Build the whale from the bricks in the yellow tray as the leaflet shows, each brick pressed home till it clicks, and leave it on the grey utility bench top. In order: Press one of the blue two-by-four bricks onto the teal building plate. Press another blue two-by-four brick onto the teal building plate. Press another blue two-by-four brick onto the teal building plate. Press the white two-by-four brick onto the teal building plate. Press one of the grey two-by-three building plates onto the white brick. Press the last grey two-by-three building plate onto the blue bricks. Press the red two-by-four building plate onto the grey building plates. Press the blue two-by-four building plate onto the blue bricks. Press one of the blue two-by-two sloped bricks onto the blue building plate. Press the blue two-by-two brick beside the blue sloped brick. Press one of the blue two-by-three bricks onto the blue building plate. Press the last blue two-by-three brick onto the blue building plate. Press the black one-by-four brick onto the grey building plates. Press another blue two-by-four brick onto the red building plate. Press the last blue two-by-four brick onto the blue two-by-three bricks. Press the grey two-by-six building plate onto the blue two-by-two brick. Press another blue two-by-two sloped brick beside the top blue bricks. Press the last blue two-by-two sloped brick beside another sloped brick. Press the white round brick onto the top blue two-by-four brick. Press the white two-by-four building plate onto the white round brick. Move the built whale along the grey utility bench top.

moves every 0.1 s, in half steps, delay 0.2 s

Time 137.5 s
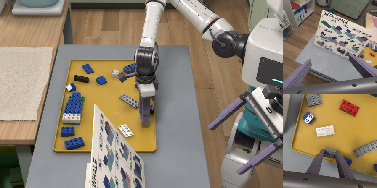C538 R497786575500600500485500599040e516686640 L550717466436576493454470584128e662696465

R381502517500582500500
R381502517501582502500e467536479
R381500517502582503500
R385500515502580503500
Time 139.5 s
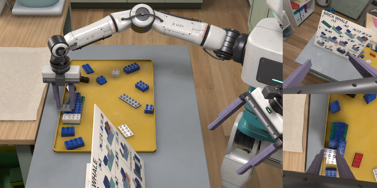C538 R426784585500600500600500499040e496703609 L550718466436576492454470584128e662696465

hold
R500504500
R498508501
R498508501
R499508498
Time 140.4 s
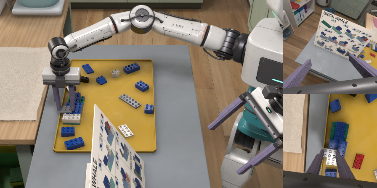C538 R426786585500600500600500499040e496703609 L550718466436576493454470584128e662696465

R500522500
R500522500
hold
hold
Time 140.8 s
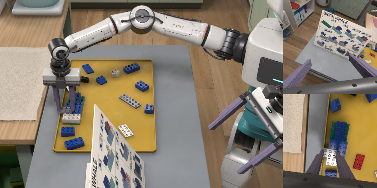C538 R426787585500600500600500499040e495704608 L550717466436576493455470584128e662696465

R501512502
R501504502
R500502500
hold
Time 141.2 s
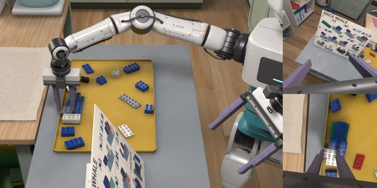C538 R426787585500600500600500499040e495704608 L550718466436576493454470584128e662696465

hold
hold
R500500500500500500510
R500500500500500500507
hold
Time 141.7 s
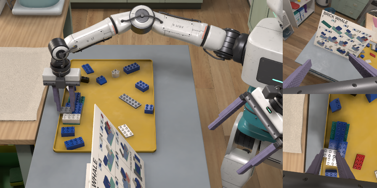C538 R426787585500600500600500499040e495704609 L550717466436576493454470584128e662696465

hold
hold
hold
R500496500
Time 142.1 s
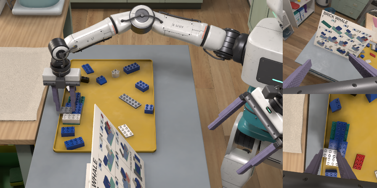C538 R426787585500600500600500499047e495704609 L550717466436576493454470584128e662696465

R500484500
R509480492500496500500
R524488474500488500500
R544498451500478500490
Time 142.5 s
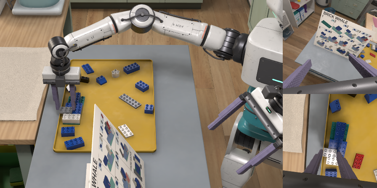C538 R426785585500600500600500499047e496703609 L550717466436576493454470584128e662696465

R566506427500468500500
R584508413499462498500e507482514
R588508408499460498500e506484501
R584510410499462498500e503484486
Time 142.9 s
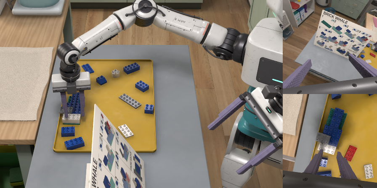C538 R438785572500600500598500519047e498698613 L550717466436576493454470584128e662696465

R580510415499464498500
R564508431499470498500
R540506456499480498500
R520504479
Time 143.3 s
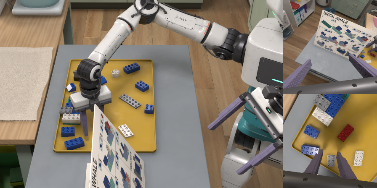C538 R456786553499600501589500546038e498694610 L550718466436576493454470584128e662696465

R507502493499498498500
hold
hold
hold
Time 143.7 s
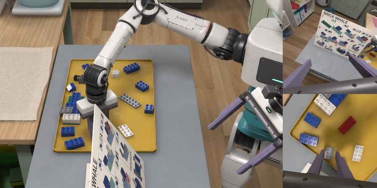C538 R460787549500600501586500551037e498692607 L550717466436576492454470584128e662696465

R498512501
R499522498
R499522498
R500518500498500501500
R500512500
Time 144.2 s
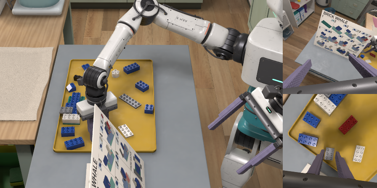C538 R460790549500600500586500551037e498693606 L550717466436576493454470584128e662696465

R500508500500500500463
R500506500
hold
hold
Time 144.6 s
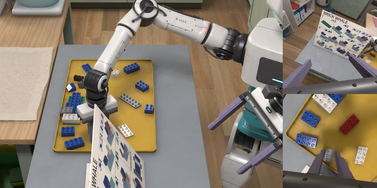C538 R460793549500600500586500551037e498694606 L550717466436576493454470584128e662696465

hold
hold
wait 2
R500486500
R498472504500498500500
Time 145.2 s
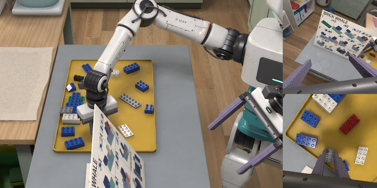C538 R460793549500600500586500551024e498694606 L550718466436576493454470584128e662696465

R489456519500486500500
R475450538500470500500
R460466563500450500500
R446488582502434499500
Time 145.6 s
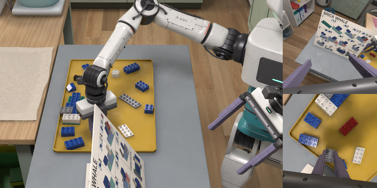C538 R459787550500600500583501555024e499693609 L550718466436576493454470584128e662696465

R440500593502428499500
R438502594503426501500e502548542
R442502589501428502500e503540534
R450500579501436502500e501526519
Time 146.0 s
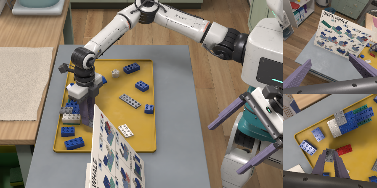C538 R448782567501600499550501587024e499700620 L550718466436576493455470584128e662696465

R465500555503456501500e499516506
R480500528503476501500e499506498
R491500511501490502500
hold
